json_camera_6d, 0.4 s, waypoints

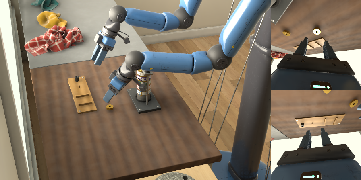R -170 -130 1808, -43 85 31, 41 49 -77, 34. L -101 21 1699, -45 59 67, -47 48 -74, 54. Base. Camera 1028, 0 -83 -55
{"right": {"position": [-0.170, -0.130, 1.808], "rotation": [0.802, 0.206, 0.561, 0.412, 0.491, -0.768], "gripper": 0.034}, "left": {"position": [-0.101, 0.021, 1.699], "rotation": [0.763, 0.643, -0.063, -0.469, 0.484, -0.739], "gripper": 0.054}, "base": [0.000, 0.000, 0.000]}

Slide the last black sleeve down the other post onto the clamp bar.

{"right": {"position": [-0.260, -0.113, 1.877], "rotation": [0.831, 0.281, 0.480, 0.286, 0.523, -0.803], "gripper": 0.034}, "left": {"position": [-0.101, 0.022, 1.700], "rotation": [0.763, 0.644, -0.062, -0.468, 0.483, -0.740], "gripper": 0.054}, "base": [0.000, 0.000, 0.000]}
